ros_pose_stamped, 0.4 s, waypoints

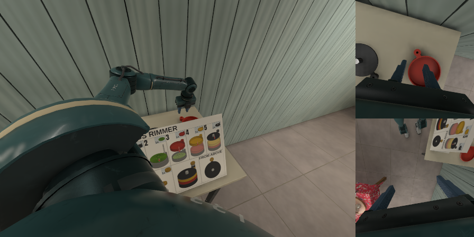R 479 -62 1341, 0 0 -100, 0 100 0, 110. L 501 501 953, 8 27 -96, 94 -35 -2, 43. Base. Head 50 41. Camera 84 63 1417, 49 57 -66, 76 -65 0
right_pose: {position: {x: 0.4787, y: -0.0615, z: 1.3414}, orientation: {x: 0.000, y: -1.000, z: -0.001, w: 0.000}}
right_gripper: {position: 0.1100}
left_pose: {position: {x: 0.5007, y: 0.5009, z: 0.9532}, orientation: {x: -0.813, y: -0.564, z: -0.112, w: 0.088}}
left_gripper: {position: 0.0433}
base: {forward: 0.0000, left: 0.0000, turn_left: 0.000}
head: {pan: 0.866, tilt: 0.721}

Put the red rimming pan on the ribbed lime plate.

right_pose: {position: {x: 0.4782, y: -0.0605, z: 1.3419}, orientation: {x: 0.000, y: -1.000, z: 0.000, w: 0.000}}
left_pose: {position: {x: 0.5004, y: 0.5016, z: 0.9530}, orientation: {x: -0.814, y: -0.564, z: -0.112, w: 0.087}}
base: {forward: 0.0003, left: -0.0008, turn_left: -0.013}
